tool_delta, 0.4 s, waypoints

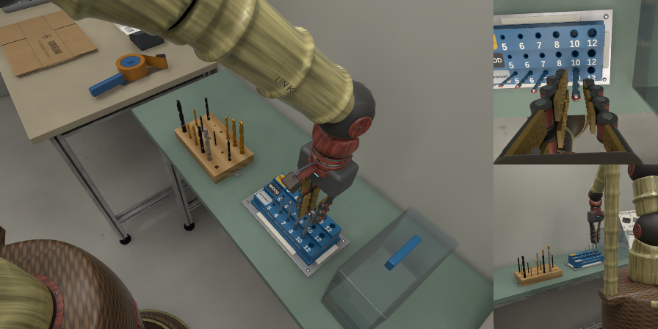R 133 568 339, -1 100 0, 60 0 -80, 18. Camera 1576, -1 77 64, 100 1 0

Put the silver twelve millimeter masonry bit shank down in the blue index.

R500500492500500500499
